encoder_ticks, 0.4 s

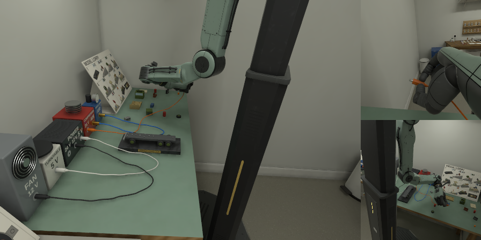R joints 13 -4 80 -63 -109 158, 287 -283 896, -5 -74 -67, -92 -23 33, 0, tips 22 41 129, 25 66 131, 8 54 76, -14 51 67. Torso joints 808. Base. Camera -124 744 1263, 34 -82 -46, -90 -42 9
2190,2004,2960,1330,805,3851,0,22,41,129,25,66,131,8,54,76,-14,51,67,808,0,0,2048

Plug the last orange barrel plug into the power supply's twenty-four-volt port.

2132,1975,3010,1175,801,3865,0,24,51,124,27,58,127,8,54,76,-13,51,67,808,0,0,2048
